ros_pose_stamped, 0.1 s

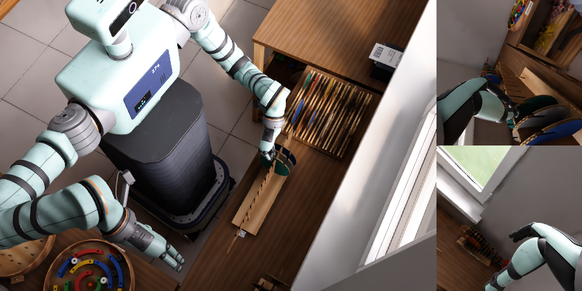R 430 -333 1279, 0 0 -100, 100 0 0, 81, tips 13 -10 103, 18 89 104, 3 90 105. L 442 99 910, 34 2 -94, -12 99 -2, 0, tips 13 -34 105, 14 -47 106, 5 -37 59. Base. Camera 649 -350 2091, -28 30 -91, 81 58 -7
right_pose: {position: {x: 0.4299, y: -0.3329, z: 1.2789}, orientation: {x: 0.707, y: 0.707, z: 0.000, w: 0.001}}
right_gripper: {position: 0.0806}
right_thumb: {thumb_x: 0.0126, thumb_y: -0.0103, thumb_z: 0.1033}
right_index: {index_x: 0.0178, index_y: 0.0890, index_z: 0.1043}
right_middle: {middle_x: 0.0034, middle_y: 0.0896, middle_z: 0.1053}
left_pose: {position: {x: 0.4419, y: 0.0990, z: 0.9100}, orientation: {x: -0.063, y: 0.983, z: 0.000, w: 0.174}}
left_gripper: {position: 0.0000}
left_thumb: {thumb_x: 0.0130, thumb_y: -0.0339, thumb_z: 0.1049}
left_index: {index_x: 0.0139, index_y: -0.0470, index_z: 0.1059}
left_middle: {middle_x: 0.0054, middle_y: -0.0367, middle_z: 0.0590}
base: {forward: 0.0000, left: 0.0000, turn_left: 0.000}

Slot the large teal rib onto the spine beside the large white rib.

right_pose: {position: {x: 0.4302, y: -0.3326, z: 1.2789}, orientation: {x: 0.707, y: 0.707, z: -0.001, w: 0.001}}
left_pose: {position: {x: 0.4416, y: 0.0994, z: 0.9034}, orientation: {x: -0.063, y: 0.983, z: 0.002, w: 0.174}}
left_thumb: {thumb_x: 0.0136, thumb_y: -0.0379, thumb_z: 0.1038}
left_index: {index_x: 0.0139, index_y: -0.0433, index_z: 0.1043}
left_middle: {middle_x: 0.0054, middle_y: -0.0367, middle_z: 0.0589}
base: {forward: 0.0001, left: -0.0001, turn_left: 0.000}
